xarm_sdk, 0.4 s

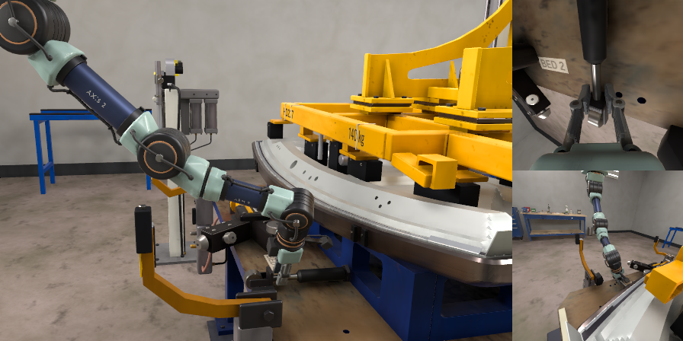R 522 -4 40, -1 47 -88, -1 -88 -47, 25. Base. Camera 244 -961 538, 21 95 -23, 98 -21 2
arm.set_servo_cartesian([521.9, -3.9, 40.3, -152.1, 0.9, -0.4])
arm.set_gripper_position(220)
base.move(0.0, 0.0, 0.0)

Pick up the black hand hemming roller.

arm.set_servo_cartesian([514.1, 2.8, 26.9, -152.1, 0.9, -0.4])
arm.set_gripper_position(185)
